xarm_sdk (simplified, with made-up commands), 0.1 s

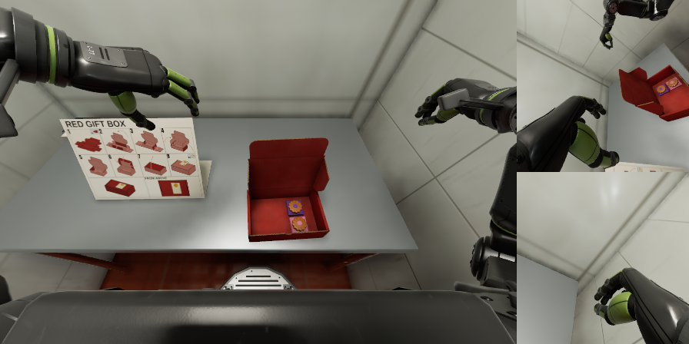R 447 -402 1150, 41 -11 -91, 88 -24 42, 3, tips 15 38 125, 24 56 126, 6 55 126, -10 40 66, -21 39 59. L 373 165 1208, 37 -4 -93, -38 91 -19, 71, tips 15 -4 125, 24 -89 126, 6 -90 125, -10 -40 66, -22 -39 59. Base. Head 0 54. Camera 95 0 1406, 59 0 -81, 0 -100 0
right.set_servo_cartesian([447.2, -401.9, 1149.9, 155.2, -0.2, 74.7])
right.set_gripper_position(23)
right.move_thumb(15.1, 37.9, 124.5)
right.move_index(24.0, 55.8, 125.9)
right.move_middle(6.5, 55.3, 125.7)
right.move_ring(-9.6, 39.8, 66.2)
right.move_little(-21.4, 39.3, 59.5)
left.set_servo_cartesian([372.7, 164.6, 1208.2, -168.5, 18.7, -153.8])
left.set_gripper_position(630)
left.move_thumb(14.7, -3.6, 124.6)
left.move_index(24.2, -89.5, 125.5)
left.move_middle(6.2, -90.1, 125.2)
left.move_ring(-10.2, -40.3, 65.9)
left.move_little(-21.5, -39.2, 59.5)
base.move(0.0, 0.0, 0.0)
head.move(0.0, 53.6)

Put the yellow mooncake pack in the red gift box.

right.set_servo_cartesian([447.6, -402.1, 1149.7, 155.2, -0.2, 74.7])
right.move_thumb(14.7, 37.5, 124.4)
right.move_index(24.1, 55.3, 125.0)
right.move_middle(6.5, 55.4, 125.8)
right.move_ring(-9.6, 39.8, 66.3)
right.move_little(-21.2, 39.3, 58.8)
left.set_servo_cartesian([380.3, 217.1, 1201.0, -167.7, 14.9, -149.6])
left.set_gripper_position(632)
left.move_thumb(14.5, -3.7, 124.6)
left.move_index(24.2, -89.3, 125.6)
left.move_middle(5.5, -90.7, 124.5)
left.move_ring(-10.2, -40.3, 65.3)
left.move_little(-21.4, -39.5, 59.5)
